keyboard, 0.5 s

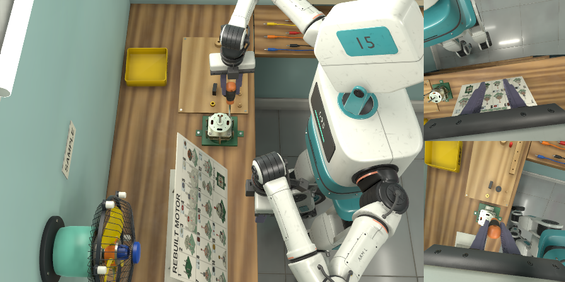R 52 1358 890, 0 100 0, 100 0 7, 31. L 121 1294 473, 0 100 0, -2 0 -100, 51. Base. Camera 1578, 0 89 46, 100 1 0

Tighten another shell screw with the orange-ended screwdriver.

R> a1 r6 s1 q5 x9
